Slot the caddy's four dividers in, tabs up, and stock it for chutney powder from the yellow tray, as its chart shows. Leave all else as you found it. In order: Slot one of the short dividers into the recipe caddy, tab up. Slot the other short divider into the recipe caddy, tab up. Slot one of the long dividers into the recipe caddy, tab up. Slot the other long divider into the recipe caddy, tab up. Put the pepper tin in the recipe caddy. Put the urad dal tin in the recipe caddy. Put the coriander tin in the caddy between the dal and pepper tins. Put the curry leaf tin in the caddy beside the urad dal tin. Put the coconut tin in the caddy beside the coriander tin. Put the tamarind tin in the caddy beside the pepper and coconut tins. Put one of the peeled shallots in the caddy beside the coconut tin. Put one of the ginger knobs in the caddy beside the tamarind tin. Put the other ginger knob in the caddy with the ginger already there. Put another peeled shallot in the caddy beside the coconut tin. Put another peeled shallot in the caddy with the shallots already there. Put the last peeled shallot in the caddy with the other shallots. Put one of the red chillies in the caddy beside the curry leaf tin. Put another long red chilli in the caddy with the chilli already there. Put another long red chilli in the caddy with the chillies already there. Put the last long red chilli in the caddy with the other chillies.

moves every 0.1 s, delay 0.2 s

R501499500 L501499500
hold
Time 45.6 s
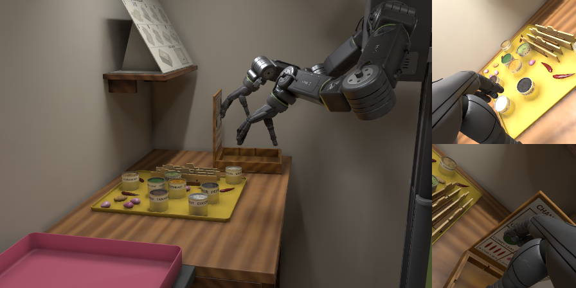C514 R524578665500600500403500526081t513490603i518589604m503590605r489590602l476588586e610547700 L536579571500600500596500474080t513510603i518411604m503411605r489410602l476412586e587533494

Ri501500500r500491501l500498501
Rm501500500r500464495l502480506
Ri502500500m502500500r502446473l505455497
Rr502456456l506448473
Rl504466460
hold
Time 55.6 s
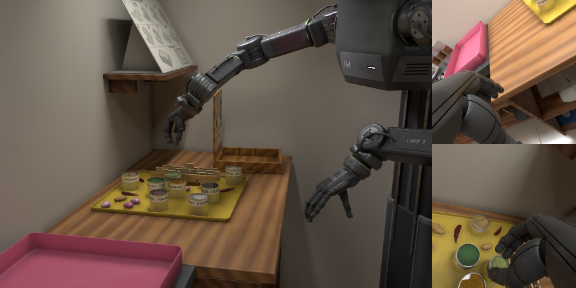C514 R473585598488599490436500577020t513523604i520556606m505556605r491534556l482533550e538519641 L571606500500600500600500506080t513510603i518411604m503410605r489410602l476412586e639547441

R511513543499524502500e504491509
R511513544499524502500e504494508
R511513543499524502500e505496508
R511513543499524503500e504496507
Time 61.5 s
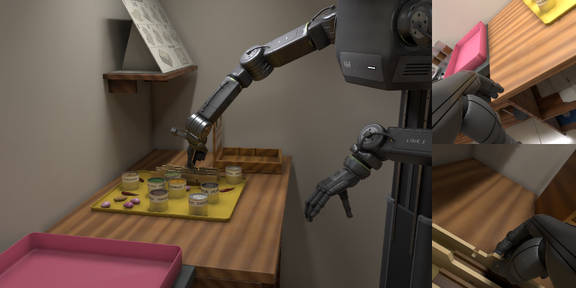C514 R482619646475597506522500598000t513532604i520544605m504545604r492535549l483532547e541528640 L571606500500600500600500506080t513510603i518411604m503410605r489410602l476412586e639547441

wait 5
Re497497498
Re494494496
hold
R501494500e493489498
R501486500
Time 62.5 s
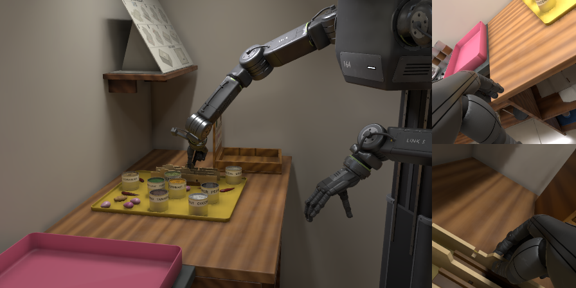C514 R483619646475597506522500598000t513532604i520544605m504545604r492535549l483532548e540527640 L571606500500600500600500506080t513510603i518411604m503410605r489410602l476412586e639547441

R502474500500499500500
R503463501500498500500
R510460503500494500500
R521464506500487500500
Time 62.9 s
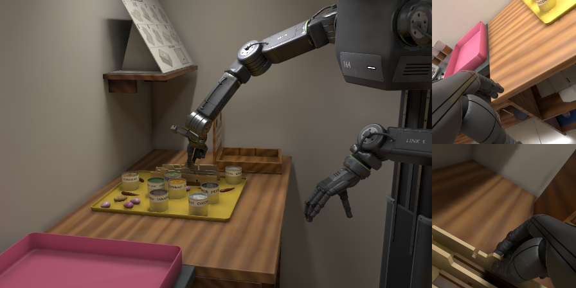C514 R482616646475597506521500598000t513532604i520544605m504545604r492535549l483532548e539523641 L571606500500600500600500506080t513510603i518411604m503410605r489410602l476412586e639547441

R532473508500481500500
R539481510500476500500
R542488510500474501500
R544492510500473501500
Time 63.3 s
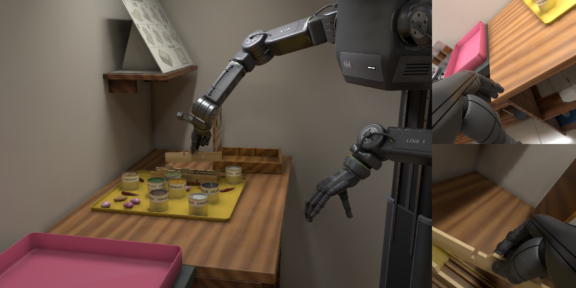C514 R487605647474597503511499599000t512532604i520544605m504545604r492535549l483532548e545515652 L571606500500600500600500506080t513510603i518411604m503410605r489410602l476412586e639547441

R544494509499473501500
R543494509499473500500
R541494511499473500500
R539494513499473500500
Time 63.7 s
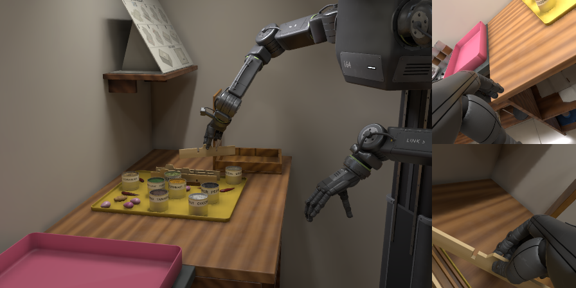C514 R500602650473596496482499598000t512532604i520544605m504545604r492535549l483532548e558509664 L571606500500600500600500506080t513510603i518411604m503410605r489410602l476412586e638547441

R536495517500473500500
R532496520500473501500
R528498524500473501500
R524499528499473501500
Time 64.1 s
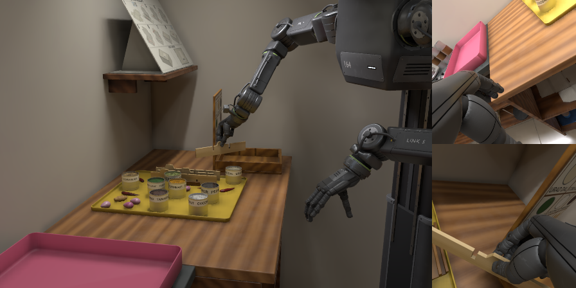C514 R512601654476596488455500589000t512532604i520544605m504545604r492535549l483532548e572504671 L571606500500600500600500506080t513510603i518411604m503410605r489410602l476412586e638547441

R520499532499473500500
R516500535499473500500
R513500538500473500500e526494504 Le501500500
R512501540500473501500e529504503 Le501500500
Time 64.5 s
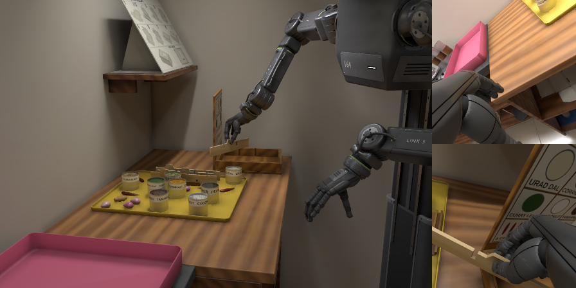C514 R520600662479596481431500572000t512532604i520544605m504545604r492535549l483532548e584499675 L571606500500600500600500506080t513510603i518411604m503410605r489410602l476412586e638547441

R510501538500475500500e535515502 Le500500500
R511503533500479499500
R510504527500482498500
R509504522499484498500e520522498
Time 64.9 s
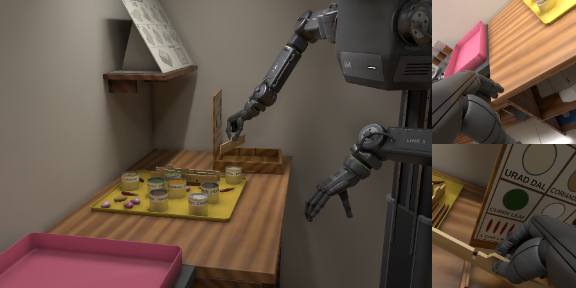C514 R523600674485596475413499550000t512532604i520544605m504545604r492535549l483532548e593499676 L571606500500600500600500506080t513510603i518411604m503410605r489410602l476412586e639547441

R509504519499485498500e501508499
R506502519499485500500e483496500
R503500521500484502500e468488500
R500501521500486503500e456489499
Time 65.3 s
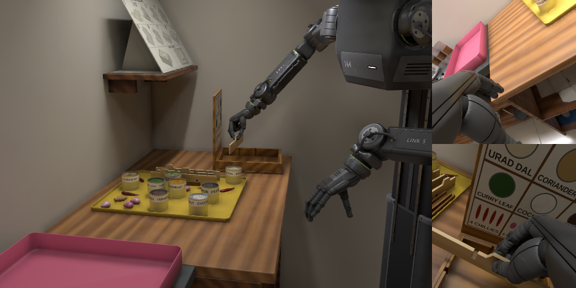C514 R526602682492596472406502533000t512532604i520544605m504545604r492535549l483532548e600505676 L571606500500600500600500506080t513510603i518411604m503410605r489410602l476412586e638547441

R499508518500489503500e447494494
R499512512501493502500e453500494
R498510506501496502500
hold
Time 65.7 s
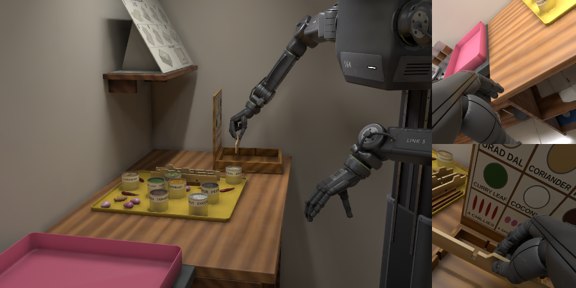C514 R528603688496595470402501517000t512532604i520544605m504545604r492535549l483532548e589502675 L571606500500600500600500506080t513510603i518411604m503410605r489410602l476412586e638547441

hold
hold
hold
hold
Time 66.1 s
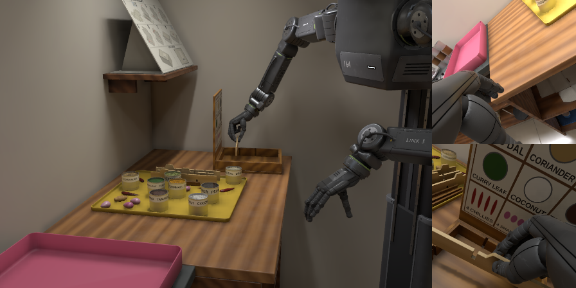C514 R527606690496596471401500514000t512532604i520544605m504545604r492535549l483532548e581503674 L571606500500600500600500506080t513510603i518411604m503410605r489410602l476412586e638547441

R502504499498502500500
R503508499497505500500
R504509499
R503507499
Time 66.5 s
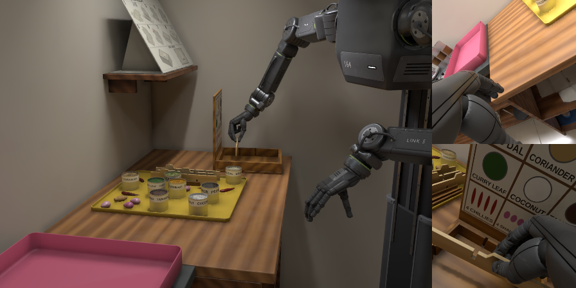C514 R527606690495595470401500514000t512532604i520544605m504545604r492535549l483532548e580503674 L571606500500600500600500506080t513510603i518411604m503410605r489410602l476412586e638547441

R502505499
R501504499
R501503499
R500503499
